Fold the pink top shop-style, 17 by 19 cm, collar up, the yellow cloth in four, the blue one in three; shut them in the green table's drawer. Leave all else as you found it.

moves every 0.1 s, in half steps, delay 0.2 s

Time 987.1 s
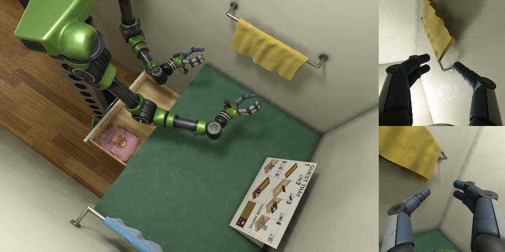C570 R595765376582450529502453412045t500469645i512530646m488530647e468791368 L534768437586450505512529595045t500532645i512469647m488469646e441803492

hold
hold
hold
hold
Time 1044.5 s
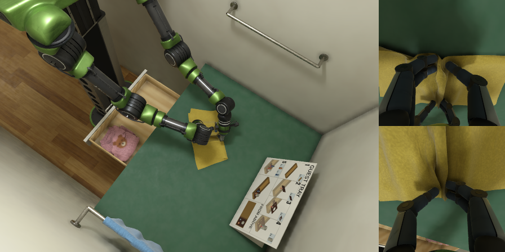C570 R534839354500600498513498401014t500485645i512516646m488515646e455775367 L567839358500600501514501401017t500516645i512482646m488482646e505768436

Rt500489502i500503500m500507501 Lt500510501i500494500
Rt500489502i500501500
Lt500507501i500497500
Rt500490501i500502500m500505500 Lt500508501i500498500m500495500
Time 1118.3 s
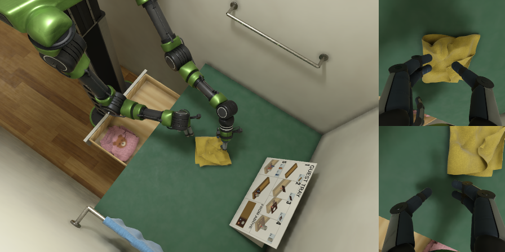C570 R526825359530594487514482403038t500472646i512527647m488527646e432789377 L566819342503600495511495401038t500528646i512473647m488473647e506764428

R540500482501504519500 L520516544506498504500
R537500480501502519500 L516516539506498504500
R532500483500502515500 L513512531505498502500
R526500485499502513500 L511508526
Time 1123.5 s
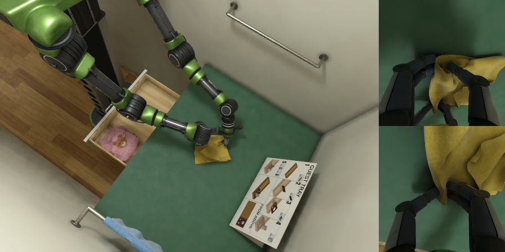C570 R539839349509599490513489401012t500487641i512516644m488516644e455777368 L572839352501600492513492401020t500518644i512481646m488481646e509765433

R497500503496500500500t500509497 L498498505497500499500t500493498i500507498m500508498
Rt500511496i500487496m500487496 L499500507
R497502503496500500500t500512495i500487495m500487495 Li500506499
Rt500513494i500486495m500486495 L498500505498500501500t500491497i500508498m500510497
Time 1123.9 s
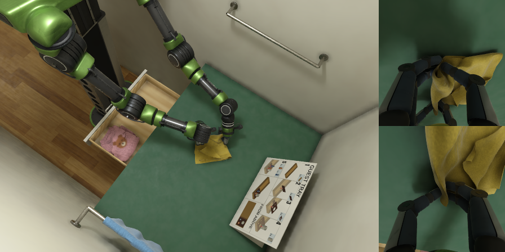C570 R539839349509599487513486402004t500492640i512513644m488513644e454777368 L572839352501600491513491401000t500506640i512491643m488490644e508766434

R497502503496500500500t500513494 L498500505
R497502503496500500500m500485495 L499500507497500499500t500487494i500511495m500512495
R498502505493500499500t500514493i500485494m500485494 L497502508497500499500t500486493i500512494m500514494
R496502506491502499500 L497502508496498500500t500485493i500513494
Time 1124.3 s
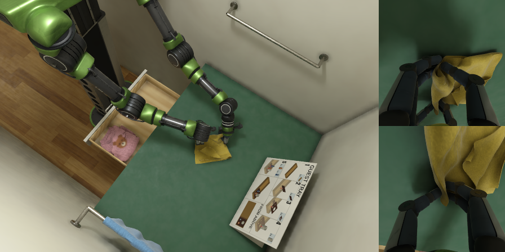C570 R539839349509598485512484402003t500493640i512513645m488513644e454778369 L572839353501599490513490401000t500506641i512492644m488491644e508767435

R496502506491502499500m500485494
R496502506493500499500 L499502507496500500500
R497502503496500500500 Lm500515493
hold
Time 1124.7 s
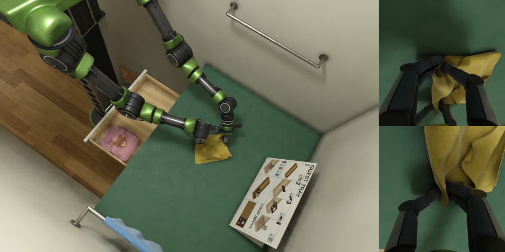C570 R539839350510597480511479403003t500493641i512512645m488513645e453779370 L572839353502599488514488402000t500506641i512493644m488491645e507769436

hold
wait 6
R499498503 L497498503
R499494503500500500500 L497494503
R499486503 L499486503
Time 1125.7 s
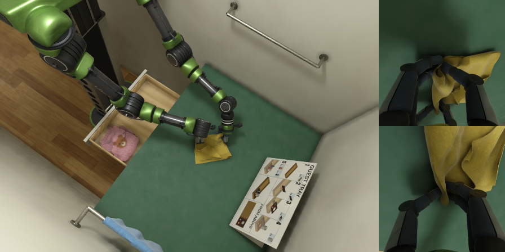C570 R539839350510597478511477403003t500493641i512512645m488513645e453779371 L572839353502599486513486402000t500506641i512493644m488491645e507769437

R497478503499500498500 L499478503t500485492
R497472503498500496500m500485494 L499470503
R496470502 L496468502i500513494
R498470501497500497500i500485494 L496468502
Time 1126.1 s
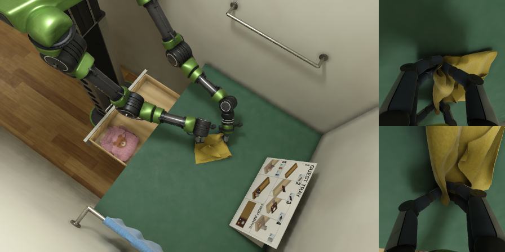C570 R539837350510597478511477403003t500493641i512512645m488512645e452779371 L572837354502599487513486402000t500505641i512493644m488491644e506770437

R498470501 L498470501
R498468501 L498470501
R498468501499500498500t500515493 L498468501
R498468501498500496500 L498468501
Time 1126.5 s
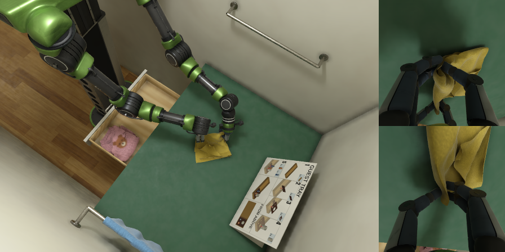C570 R539832350512597477511476404003t500493641i512512645m488512645e451780372 L572833354502599487513486402000t500505641i512493644m488491644e506771438

R498472501 L498470501
R498476501i500484493m500484493 L498476501
R498482501 L498482501
L498488501
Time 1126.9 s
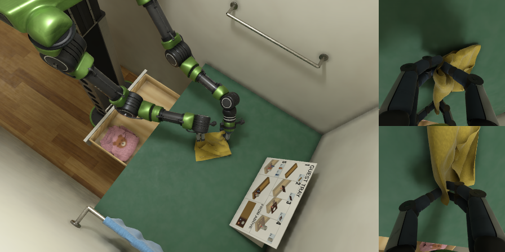C570 R539828350513596476511475404003t500493641i512512645m488512645e451780372 L572828354502599487513486402000t500505641i512493644m488492644e505771438

hold
hold
hold
hold
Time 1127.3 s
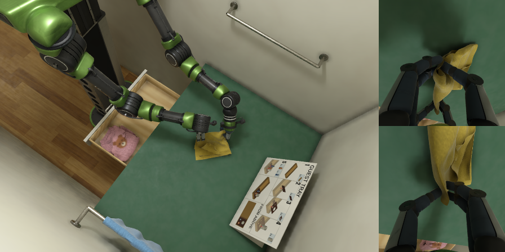C570 R539826350513596476511475404003t500493641i512512645m488512645e451780372 L572826354502599487513487402000t500505641i512493644m488492644e505771438

hold
hold
R498498501
hold
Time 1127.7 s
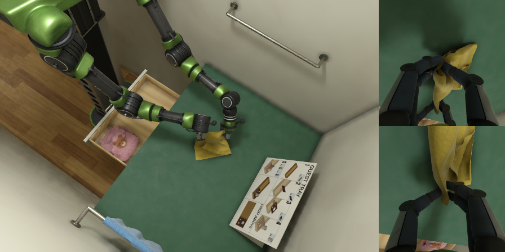C570 R539826350513596476511475404003t500493641i512512645m488512645e451780372 L572825354502599487513487402000t500505641i512493644m488492644e505771438

hold
R498494501 L499496503
R498484501e502486499 L499484503e503482497
R498470501e502470499 L499470503e503466497
R498452501e502454499 L498452501e503450497
R496438502e504446498 L496438502e503444497
R496432502e504444498 L496432502e503442497
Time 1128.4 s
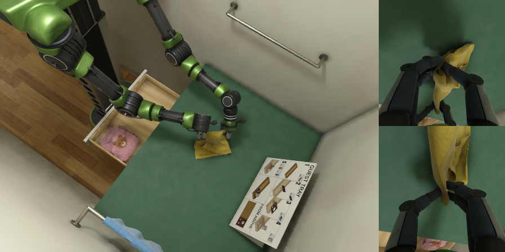C570 R539822350513596476511475404003t500493641i512512645m488512645e451778372 L572823354502599487513487402000t500505641i512493644m488492644e505769438

R498436501e504444498 L496436502e503442497
R498442501e504444498 L498442501e505442496
R500446500e504444498 L498444501e505442496
R498446501e502444499 L498446501e505442496
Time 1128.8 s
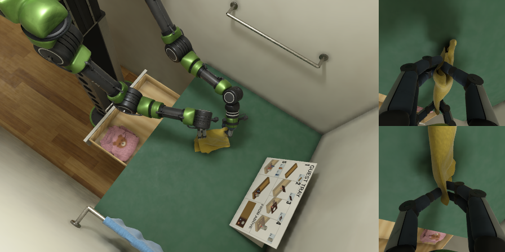C570 R538812350513596476511475404003t500493641i512512645m488512645e451770372 L572812354502599487513486402000t500505641i512493644m488492644e505761438

R498446501e502444499 L499444503e503442497
R498446501e502444499 L499446503e503442497
R499448503e502444499 L497446503e503442497
R499448503e502444499 L496448502e505440496
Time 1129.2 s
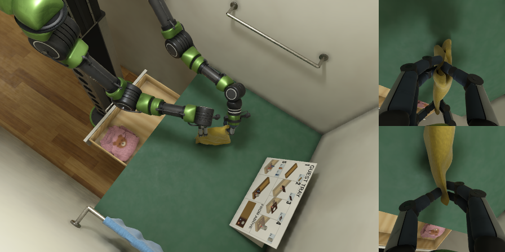C570 R538803350513596476511475404003t500493641i512512645m488512645e451761372 L572803354502599487513487402000t500505641i512493644m488492644e505752438

R498454501e500444500 L498456501e505440496
R498468501e500458500 L498468501e505452496
hold
hold
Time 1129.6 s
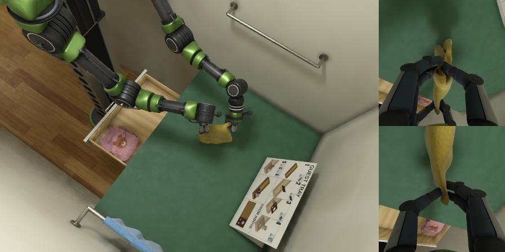C570 R539795350513596476510475404003t500493641i512512645m488512645e451752372 L572795354502599487513487402000t500505641i512493644m488492644e505743438

hold
hold
hold
hold
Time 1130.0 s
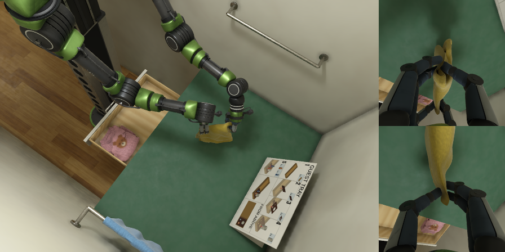C570 R539794350513596476511475404003t500493641i512512645m488512645e451749372 L572794354502599487513487402000t500505641i512493644m488492644e505740438

hold
hold
hold
hold
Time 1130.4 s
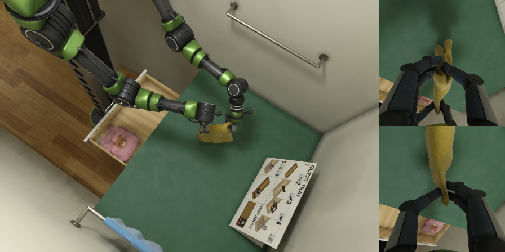C570 R539794350513596476510475404003t500493641i512512645m488512645e451749372 L572794354502599487513487402000t500505641i512493644m488492644e505740438

hold
hold
hold
hold
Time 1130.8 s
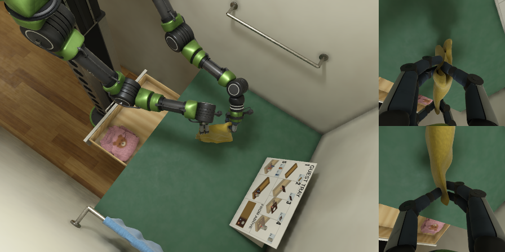C570 R539794350513596476510475404003t500493641i512512645m488512645e451749372 L572794354502599487513487402000t500505641i512493644m488492644e505740438

B495500500
B482500500
B466500500
B454500500
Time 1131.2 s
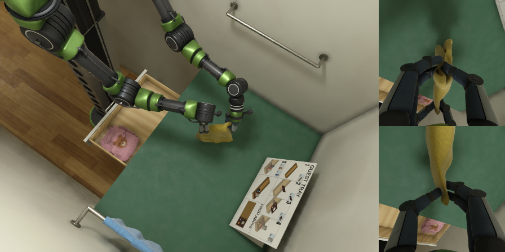C570 R538795350513596476511475404003t500493641i512512645m488512645e450749372 L571795354501599487513487402000t500505641i512493644m488492644e505740438

B447500499
B445500499
B449500500
R507504495500500500500 B458500500
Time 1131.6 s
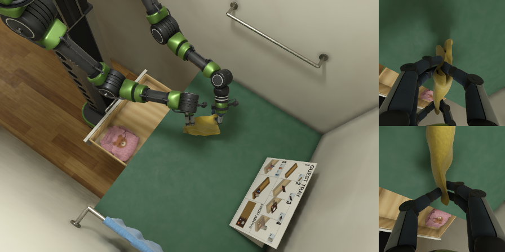C570 R519794362514596476510475404003t500493641i512512645m488512645e434750382 L552794365502599486513486402000t500505641i512493644m488492644e488741449

B472500500
B488500500
hold
hold
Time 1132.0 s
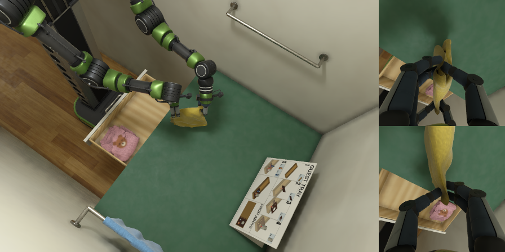C570 R504793370514596476510474404003t500493641i512512645m488512645e419749391 L538793374502599486513486402000t500505641i512493644m488492644e473739457

L500502500
hold
hold
hold
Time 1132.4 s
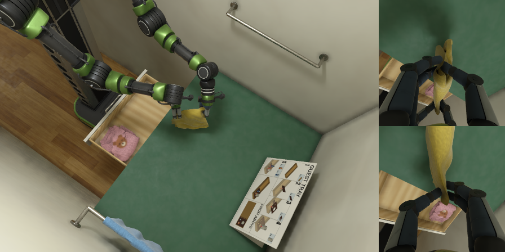C570 R507795369513596476510475404003t500493641i512512645m488512645e418749391 L540795373501599487513487402000t500505641i512493644m488492644e473739457

hold
hold
hold
R500500500
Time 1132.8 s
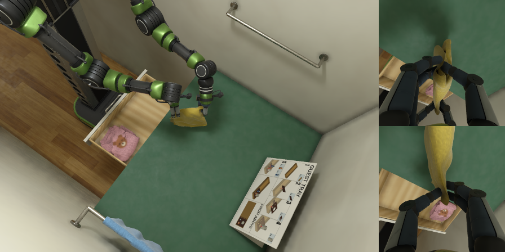C570 R505794370514596476510474404003t500493641i512512645m488512645e418749392 L539794374502599487513486402000t500505641i512493644m488492644e472740458

hold
hold
hold
hold
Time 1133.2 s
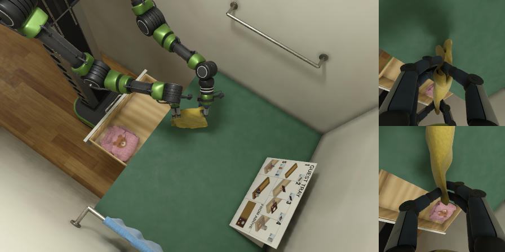C570 R506794370514596476510474404003t500493641i512512645m488512645e418749392 L539794373502599487513487402000t500505641i512493644m488492644e473740458

hold
hold
hold
hold
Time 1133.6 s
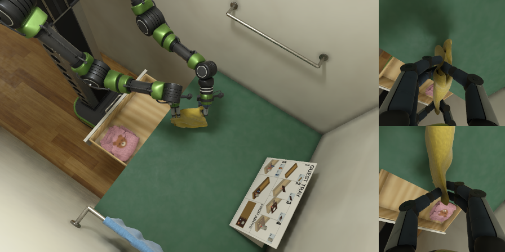C570 R506794370514596476510474404003t500493641i512512645m488512645e418749392 L539794373502599487513487402000t500505641i512493644m488492644e473740458

hold
hold
R495498504 L497498503
R494498507502502499500 L494498507500502500500
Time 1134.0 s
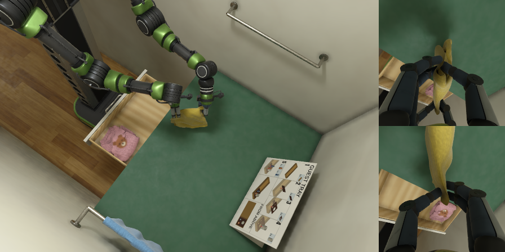C570 R506794370514596476510474404003t500493641i512512645m488512645e418749392 L539794373502599487513486402000t500505641i512493644m488492644e473740458

R489498515 L488498513500504500500
R484498524504504500500 L484498519502506499500
R476498536506506500500 L477498529502508499500
R471500544507510501500 L473498535504510500500
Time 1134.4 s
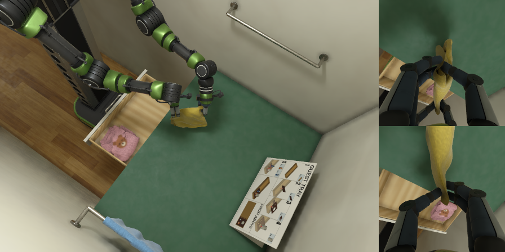C570 R505794371514596477509475404003t500493641i512512645m488512645e417750392 L538794374502599487512487402000t500505641i512493644m488492644e472741459

R465500553509512501500 L467498541504512500500
R462500561511512500500 L463500547504514500500
R460500566511514500500 L461500553504514500500
R460500570511514500500 L460502555504514500500
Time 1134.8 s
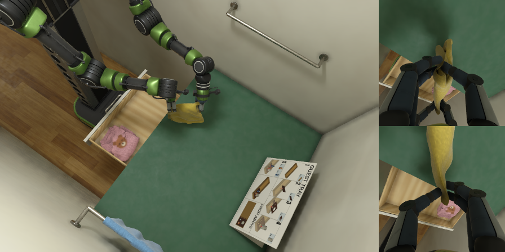C570 R500794378512597480504479402003t500493641i512512645m488512645e413752395 L534794380501599489506489401000t500505641i512493644m488492644e469744462

R460500572513514499500 L461502557504516500500
R461500574513514499500 L461502557504516500500
R460502572513514501500 L461500557504516500500
R463502573513514501500 L462502554506516500500
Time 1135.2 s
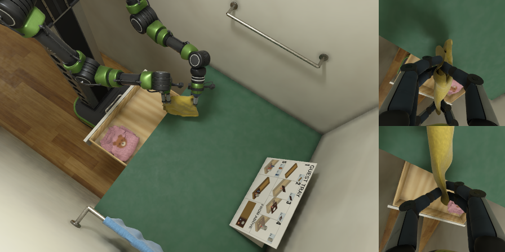C570 R495795388511598485497485401003t500493641i512512645m488512645e406756398 L528795388500600491499491400000t500505641i512493644m488492644e464750468

R463502573513516499500 L462502556506516500500
R466502575511516500500 L462502556506518500500
R466504575510516498500 L463502558506518500500
R466504576508516499500 L461502559508518499500
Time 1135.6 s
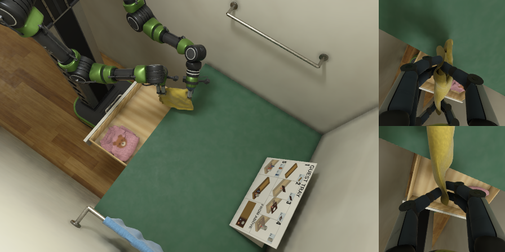C570 R488795402510599492488493401002t500493641i512512645m488512645e398759402 L522795398500600494488494401000t500505641i512493644m488492644e459754474

R465504579508518499500t500516492 L460504560508518499500
R466504581508518499500 L460504560508518499500
R466504581507518497500 L461504559508518499500
R468504580507518497500 L461506559508520499500
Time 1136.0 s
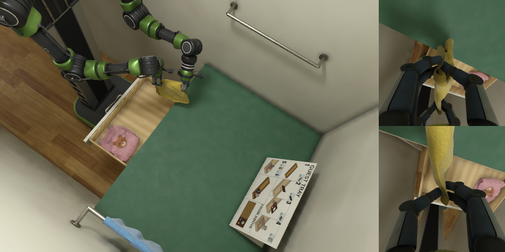C570 R483796415510599495478497402002t500493641i512512645m488512645e391761405 L516796408500600498478498402000t500505641i512493644m488492644e454757479

R470506579507518497500i500484493 L464506560508520499500
R472506580507518497500 L466508559508520499500
R478508578507520497500 L470508558508518499500
R480510577507518497500 L475510556506518498500
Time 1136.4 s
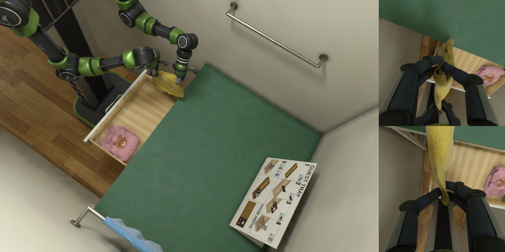C570 R478797428511599498468501405002t500493641i512512645m488512645e384762407 L510797418501600502467502406000t500505641i512493644m488492644e448760485

R485512575507518497500 L480512556507518497500
R491514573509516496500 L485516554507516497500
R496522569509516496500 L488522550507516497500
R499530565509514496500 L492530549507514497500
